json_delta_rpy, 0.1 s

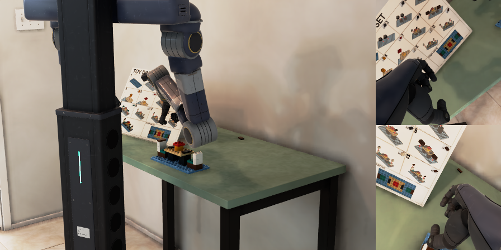R 397 9 873, 3 22 -97, 95 -32 -4, 25, tips 16 19 107, 16 75 108, 6 43 74, -10 40 66, -22 39 59. L 380 290 888, 0 0 -100, -82 57 0, 25, tips 16 -19 106, 17 -75 108, 6 -43 74, -10 -40 66, -21 -39 60. Base. Camera -1492 -1034 1413, 86 44 -24, 45 -89 -1

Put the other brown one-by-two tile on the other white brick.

{"right": {"position": {"x": 0.6, "y": 0.2, "z": -0.3}}, "left": {"position": {"x": 0.6, "y": 0.2, "z": -0.3}, "grip": 0.27}, "base": {"forward": -0.7, "left": 0.3, "turn_left": 0.0}}
